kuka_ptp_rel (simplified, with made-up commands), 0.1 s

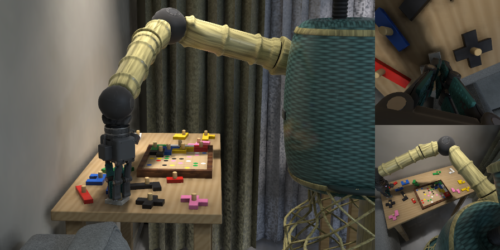R joints 108 -7 66 84 -68 -68 -143, 653 317 35, 0 0 -100, -72 70 0, 6. Torso joints 496. Camera 407 1597 502, 5 -97 -22, -100 -5 0

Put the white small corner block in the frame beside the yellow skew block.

PTP_REL {A1 0.45, A2 0.55, A3 0.12, A4 0.83, A5 0.11, A6 -0.01, A7 1.92}
GRIP(0.0)
SET_torso({t1 0.8})
